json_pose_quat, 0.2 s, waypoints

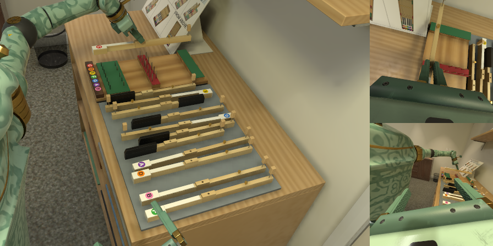R 396 -61 241, -41 91 -7, 83 41 38, 110. L 440 770 130, 59 16 -79, 26 -97 0, 11. Base. Camera 399 -382 814, 16 71 -69, 99 -12 10
{"right": {"position": [0.396, -0.061, 0.241], "rotation": [0.489, -0.269, -0.681, -0.475], "gripper": 0.110}, "left": {"position": [0.440, 0.770, 0.130], "rotation": [0.042, -0.938, -0.122, -0.321], "gripper": 0.011}, "base": [0.000, 0.000, 0.000]}

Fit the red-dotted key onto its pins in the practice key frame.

{"left": {"position": [0.437, 0.777, 0.125], "rotation": [0.045, -0.938, -0.123, -0.321], "gripper": 0.000}}
